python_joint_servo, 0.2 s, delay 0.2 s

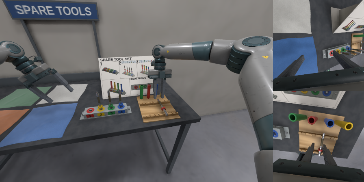R joints 117 34 -118 82 -56 92 -138, 625 -256 89, -24 2 -97, -4 -100 -1, 36. L joints 116 45 -113 72 -49 82 -157, 692 307 130, 0 -42 -91, 1 -91 42, 128. Torso joints 552. Base. Head -11 32. Camera 144 -17 450, 83 -17 -53, -20 -98 0
right.servo_j([2.048, 0.595, -2.056, 1.426, -0.985, 1.612, -2.407])
right.gripper.move(0.036)
left.servo_j([2.023, 0.791, -1.972, 1.264, -0.852, 1.424, -2.740])
left.gripper.move(0.128)
torso.move(0.552)
base.move(0.000, 0.000, 0.000)
head.move(-0.201, 0.550)

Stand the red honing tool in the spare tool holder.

right.servo_j([1.991, 0.589, -2.093, 1.359, -0.952, 1.653, -2.468])
left.servo_j([2.025, 0.791, -1.972, 1.264, -0.851, 1.426, -2.739])
torso.move(0.551)
